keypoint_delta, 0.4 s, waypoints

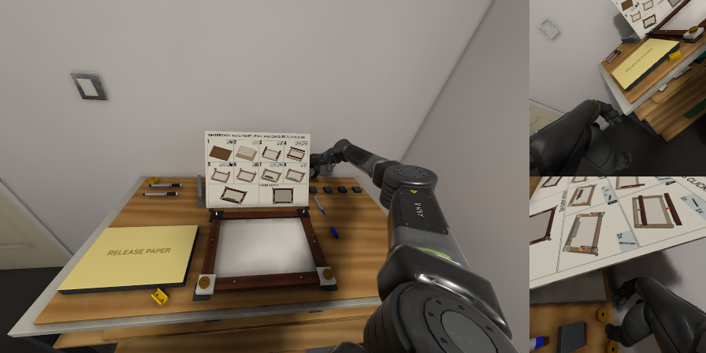R 238 468 712, 1 97 24, -84 -12 53, 40, tips 15 19 125, 24 74 126, 6 74 125, -10 40 66, -22 39 60. L -508 398 -8, 0 100 0, 1 0 -100, 51, tips 15 -13 124, 24 -80 126, 6 -80 126, -10 -40 66, -21 -39 60. Base. Head -38 30. Camera 533, 4 57 82, 100 -6 0

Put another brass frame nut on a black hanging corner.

R500504499495499503503500499t500501500m500500500r500500500l500500500 L500500499501500501501500501t500500500i500501500m500501500r500500500l500500500 B500500500 E501500
